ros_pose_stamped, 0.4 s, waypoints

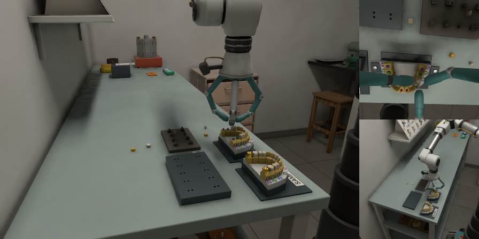R 378 -64 48, -2 -8 -100, -35 -93 8, 19, tips 0 -16 168, 14 8 167, -14 8 168. Base. Camera 606 518 311, -15 -92 -36, -99 16 -1
pose: {position: {x: 0.3780, y: -0.0643, z: 0.0477}, orientation: {x: 0.983, y: -0.181, z: -0.001, w: 0.042}}
gripper: {position: 0.0192}
thumb: {thumb_x: 0.0000, thumb_y: -0.0159, thumb_z: 0.1677}
index: {index_x: 0.0138, index_y: 0.0083, index_z: 0.1675}
middle: {middle_x: -0.0139, middle_y: 0.0080, middle_z: 0.1678}
base: {forward: 0.0000, left: 0.0000, turn_left: 0.000}

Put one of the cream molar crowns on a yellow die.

pose: {position: {x: 0.4237, y: -0.0514, z: 0.0457}, orientation: {x: 0.869, y: -0.494, z: 0.005, w: 0.016}}
gripper: {position: 0.0188}
thumb: {thumb_x: 0.0000, thumb_y: -0.0153, thumb_z: 0.1677}
index: {index_x: 0.0139, index_y: 0.0082, index_z: 0.1674}
middle: {middle_x: -0.0141, middle_y: 0.0087, middle_z: 0.1677}
